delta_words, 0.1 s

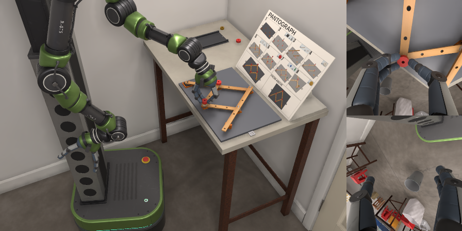R -429 1151 961, -52 85 -14, 85 52 -1, 126, tips 0 -75 146, 12 74 147, -12 74 147. L 94 1014 1164, 0 100 0, 88 0 -48, 16, tips 0 17 145, 12 -17 146, -12 -16 146. Base. Camera 1869, -3 69 73, 100 4 0

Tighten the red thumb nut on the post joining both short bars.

R right 0 tipaway 0 L right 0 ccw 7 open 2t500502500i500498500m500498500 B500500500
